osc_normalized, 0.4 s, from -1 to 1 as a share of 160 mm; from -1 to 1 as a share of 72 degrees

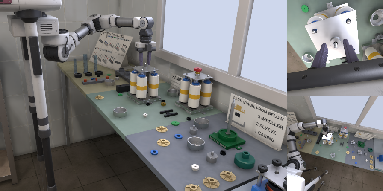R 699 -129 220, 0 -1 -100, 100 -6 0, 38. Base. Camera -41 -1379 588, 47 80 -36, 87 -50 4

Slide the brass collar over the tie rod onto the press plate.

[-0.104, 0.244, 0.208, -0.001, 0.000, 0.006, 0.39, 0.000, 0.000, 0.000]
